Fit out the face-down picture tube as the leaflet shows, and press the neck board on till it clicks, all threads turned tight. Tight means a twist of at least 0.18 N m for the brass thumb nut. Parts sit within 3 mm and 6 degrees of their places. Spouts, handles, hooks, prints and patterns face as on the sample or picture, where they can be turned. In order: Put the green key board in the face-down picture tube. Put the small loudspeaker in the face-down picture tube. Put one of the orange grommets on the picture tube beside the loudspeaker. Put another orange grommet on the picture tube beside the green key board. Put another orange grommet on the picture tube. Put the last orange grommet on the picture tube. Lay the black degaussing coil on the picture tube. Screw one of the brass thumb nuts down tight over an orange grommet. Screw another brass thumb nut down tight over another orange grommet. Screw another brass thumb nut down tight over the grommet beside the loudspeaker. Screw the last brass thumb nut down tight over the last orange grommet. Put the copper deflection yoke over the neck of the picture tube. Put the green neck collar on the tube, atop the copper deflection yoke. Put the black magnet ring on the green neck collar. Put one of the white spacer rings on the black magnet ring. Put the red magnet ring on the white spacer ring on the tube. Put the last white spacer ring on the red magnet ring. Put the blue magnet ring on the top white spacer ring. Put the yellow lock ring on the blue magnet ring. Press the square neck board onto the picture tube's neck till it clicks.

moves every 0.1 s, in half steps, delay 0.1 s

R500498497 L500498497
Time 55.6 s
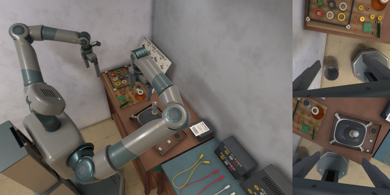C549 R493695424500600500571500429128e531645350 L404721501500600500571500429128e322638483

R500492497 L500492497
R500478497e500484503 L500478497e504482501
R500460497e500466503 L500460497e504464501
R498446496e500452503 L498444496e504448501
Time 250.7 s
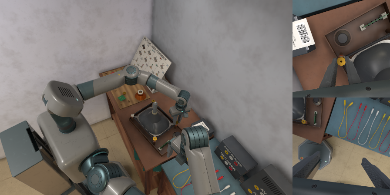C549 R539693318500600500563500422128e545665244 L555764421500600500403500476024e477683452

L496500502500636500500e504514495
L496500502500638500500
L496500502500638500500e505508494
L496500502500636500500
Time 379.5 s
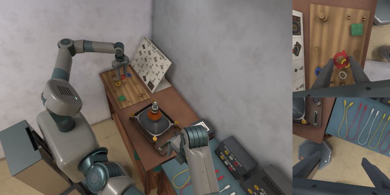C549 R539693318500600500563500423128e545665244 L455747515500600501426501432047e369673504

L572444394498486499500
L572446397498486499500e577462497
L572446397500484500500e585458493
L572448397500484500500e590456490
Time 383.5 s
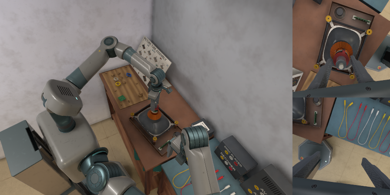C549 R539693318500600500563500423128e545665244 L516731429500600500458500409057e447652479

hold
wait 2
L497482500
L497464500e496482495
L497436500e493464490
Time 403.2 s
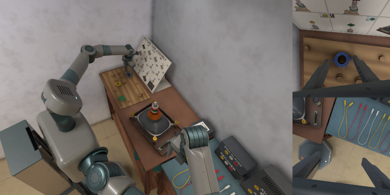C549 R539693318500600500563500423128e545665244 L462777558494600507567509427072e400685504

hold
hold
hold
L498498499500500500484
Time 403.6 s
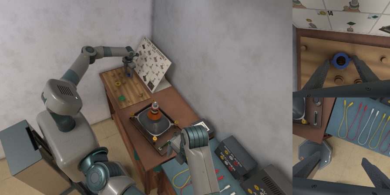C549 R539693318500600500563500423128e545665244 L462780558493600507568510427072e401686504

hold
hold
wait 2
L498500499501500498492
hold
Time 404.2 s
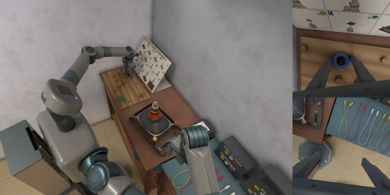C549 R539693318500600500563500423128e545665244 L462780558493600507568510427062e401686504

hold
hold
L498486499
L501470496
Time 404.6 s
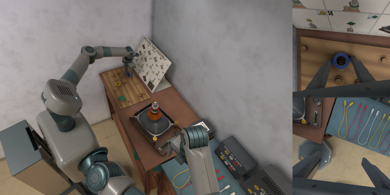C549 R539693318500600500563500422128e545665244 L462779558494600508568510427062e401686504

L504446485e494470501
L511430468e490456500
L521420441500502497500e482448501
L531416418501502496500e477446500
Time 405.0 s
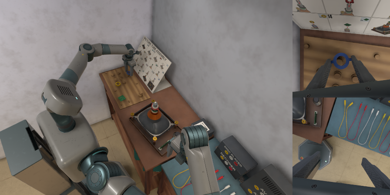C549 R538693318500600500563500423128e545665244 L463771554494600508568510427062e398681504

L537418403502502494500e474446498
L539422397503502492500
L542426394503502492500
L545430393502502491500
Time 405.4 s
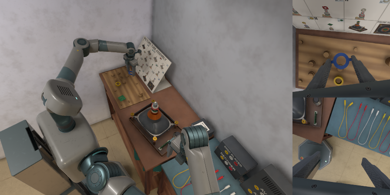C549 R539693318500600500563500422128e546665244 L471755536499599511567509426062e392670504

L546434392503502490500
L544436391503502490500e508462493
L545436389503502490500e514458491
L547438387504502491500e523458490
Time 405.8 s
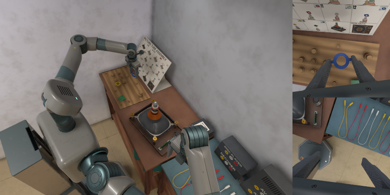C549 R539693318500600500563500423128e546665244 L478745520504599513567507426062e391665503

L545440386504502491500e531462488
L547440387504502491500e538460486
L547442387503502490500e542460484
L547444387503502490500
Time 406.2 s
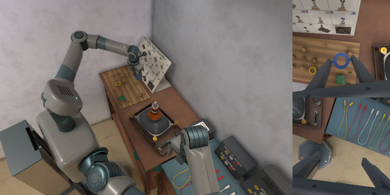C549 R539693318500600500563500423128e546665244 L487735500510598516566506425062e395657501

L545444386503502490500
L545446386504502491500
L546446385504502491500e566454469
L546448385504502491500e569452464
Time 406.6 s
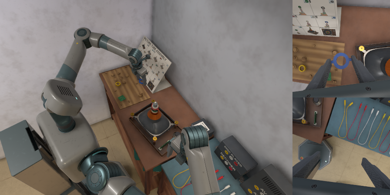C549 R539693318500600500563500423128e546665244 L495725480516597519566504425062e404650498

L546450385503502490500e570452460
L546450385503502490500e572454457
L546454385504502491500e577456450
L547456383504504491500e579456444
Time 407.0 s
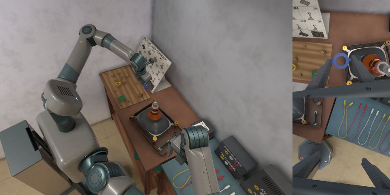C549 R539693318500600500563500422128e546665244 L504717460522595522565502424062e416641491

L546462382503502492500e583460439
L546468382503502492500e583462435
L541484391502502494500e582474437
L536504405501502496500e575488443
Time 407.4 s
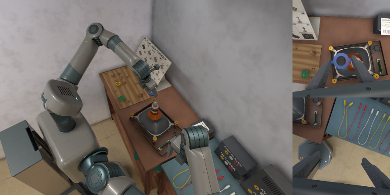C549 R539693318500600500563500423128e546665244 L512711439526594524565502424062e430633480

L522526437
L510544467
L500544490
L498534499
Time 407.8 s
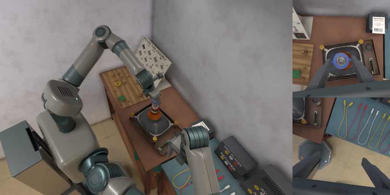C549 R539693318500600500563500423128e546665244 L517717428527593524564501423062e442634473

L497518500
hold
hold
L497498500
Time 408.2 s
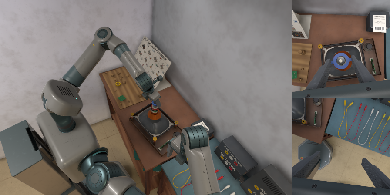C549 R539693318500600500563500423128e546665244 L517719428527593524564501423062e443635473

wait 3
L496498502
hold
L495498504
L496498502
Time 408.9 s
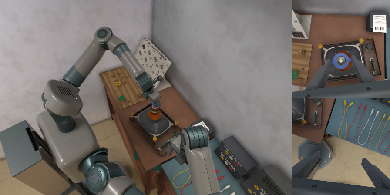C549 R539693318500600500563500423128e546665244 L517719429527593524564501423062e442635474

hold
hold
L497504500
L497510500
L497516500
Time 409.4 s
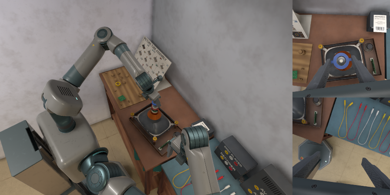C549 R539693318500600500563500423128e546665244 L516720429527593524564501423062e442636474

L497520500
L497524500
L496526499
L498526499
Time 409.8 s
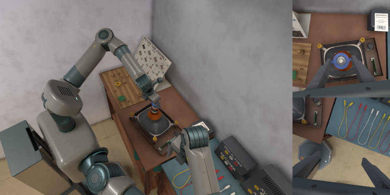C549 R539693318500600500563500423128e546665244 L516724429527593524564501423062e444638474

L498522499
hold
L497504500
hold
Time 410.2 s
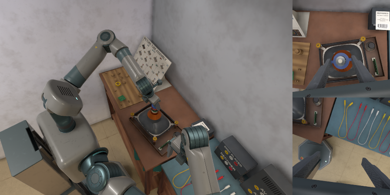C549 R539693318500600500563500423128e546665244 L517727429527593524564501423062e445640475

hold
L497500500500502500510
hold
hold
hold
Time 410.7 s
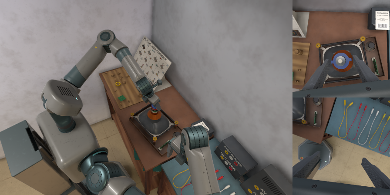C549 R539693318500600500563500423128e546665244 L517727429528593524563501423072e445640475

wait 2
L497480500
L496462502e489476494
L496434502
L491418506
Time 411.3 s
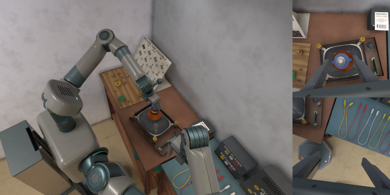C549 R539693318500600500563500423128e546665244 L517722429528593524563501423072e443637474

L473422530
L453442560499500502500
L433470587498502503500e406502559
L422494601495506506482e394520568
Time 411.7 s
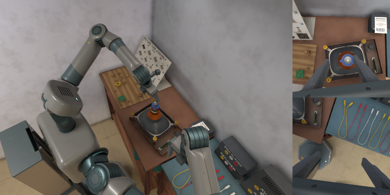C549 R539693318500600500563500423128e546665244 L512711435527593523563501423072e435633477

L415514607494508508500e390534570
L415524607494508511500
L415534604494508511500
L416540602494508511500
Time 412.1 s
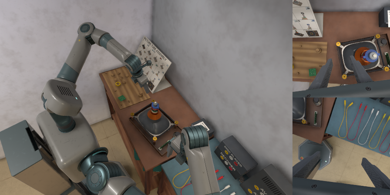C549 R539693318500600500563500422128e546665244 L496715456523596518559501419054e411640492

L416546602494506511500e395556547
L418548603494506511500e400554537
L419552602494508511500e402554531
L420554600494508511500e408556526
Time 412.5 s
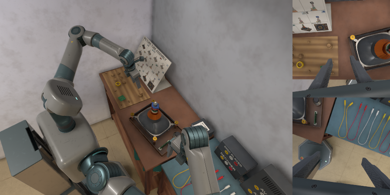C549 R539693318500600500563500422128e546665244 L482723474518597513555501417054e393650499

L420558597494508511500e413556520
L421562596494508511500e421558516
L424564595496508509500e427554511
L424566595496508509500e432550507
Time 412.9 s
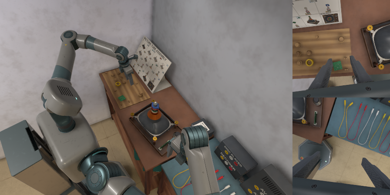C549 R539693318500600500563500423128e546665244 L470733489513599509551501414054e381657502

L425570594496508509500e440544503
L425574591494508511500
L429576589494506511500
L431580586496506509500
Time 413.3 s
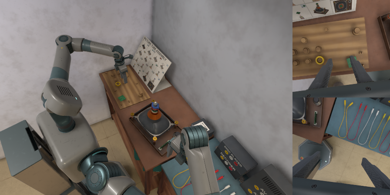C549 R539693318500600500563500423128e546665244 L456747507507600504546500411054e367668503

L432584584496508509500
L434588578496508509500
L442592571497506508500e493534502
L450590560e496530502
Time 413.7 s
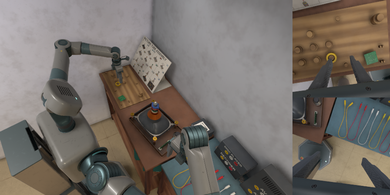C549 R538692318500600500563500423128e546665244 L445763521501600500542500409054e363675503

L466574542500502503500
L479554524
L490530510
L496512502
